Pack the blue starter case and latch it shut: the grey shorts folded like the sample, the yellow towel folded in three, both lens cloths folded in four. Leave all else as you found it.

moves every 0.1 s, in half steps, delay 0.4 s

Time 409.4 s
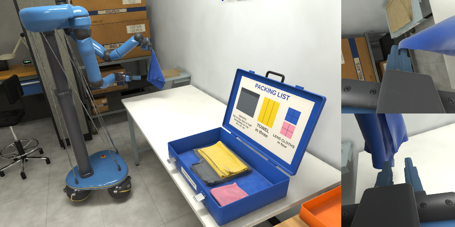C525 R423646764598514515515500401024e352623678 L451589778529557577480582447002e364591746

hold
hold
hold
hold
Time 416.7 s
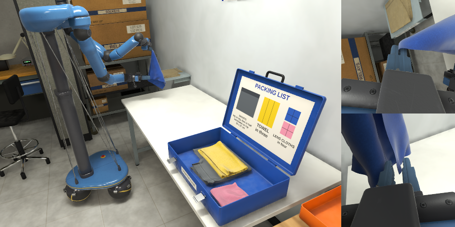C525 R444649770600507502502500400018e360618698 L451589778529557577480582447002e364591746

hold
hold
hold
hold
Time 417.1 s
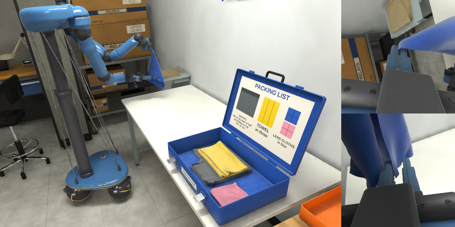C525 R446649770600507503503500400018e361618698 L451589778529557577480582447002e364591746

hold
hold
hold
hold
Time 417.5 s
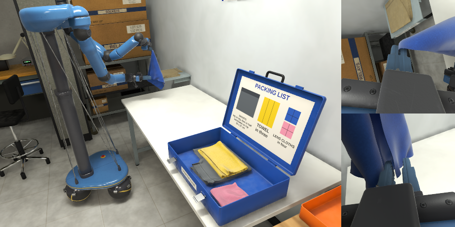C525 R446649770600507503503500400018e361618698 L451589778529557577480582447002e364591746

hold
hold
hold
R503500499500500500496
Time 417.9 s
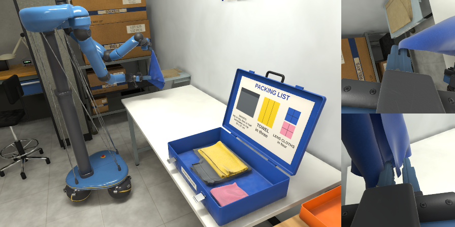C525 R446649770600507503503500400018e361618698 L451589778529557577480582447002e364591746

R507500500500500500482
hold
hold
hold
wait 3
